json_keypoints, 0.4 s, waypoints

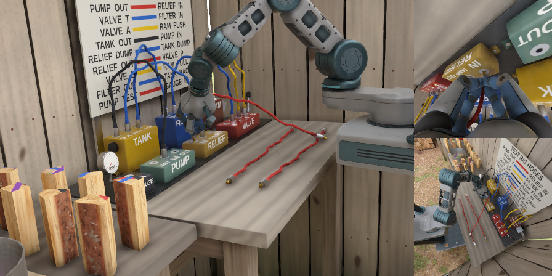R 615 199 96, 46 -32 -83, 87 36 34, 3, tips 0 -6 157, 10 0 158, 0 17 156, -17 0 156. Base. Camera -335 1281 445, 62 -74 -26, -78 -63 -7
{"arm": {"points": [559.5, 238.1, 195.8, 604.4, 195.2, 92.4, 624.8, 203.5, 100.5], "thumb": [0.0, -5.9, 157.2], "index": [10.4, 0.0, 157.9], "middle": [0.0, 16.6, 156.2], "ring": [-16.7, 0.0, 155.8]}, "base": [0.0, 0.0, 0.000]}

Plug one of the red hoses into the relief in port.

{"arm": {"points": [558.9, 239.1, 184.6, 605.2, 196.6, 81.9, 622.6, 203.8, 88.7], "thumb": [0.0, 26.2, 130.6], "index": [-36.2, 0.0, 113.3], "middle": [0.0, -27.5, 118.6], "ring": [25.5, 0.0, 119.3]}, "base": [0.1, 0.0, 0.000]}
